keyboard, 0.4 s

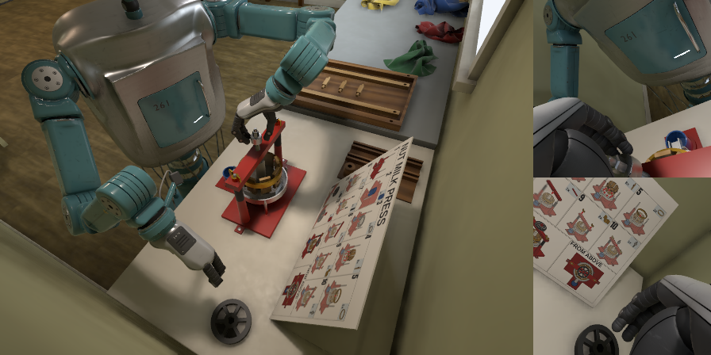R -156 550 215, 0 100 0, 80 0 -61, 33, tips 15 23 125, 21 71 125, 4 71 125. L -52 466 506, 0 100 0, 100 0 -3, 31, tips 15 -25 124, 21 -70 125, 4 -71 125. Base. Camera 1482, -5 78 63, 100 6 0

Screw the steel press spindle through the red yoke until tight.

L> z10 thumb 0 1 0 index 0 -1 0 middle 0 -1 0
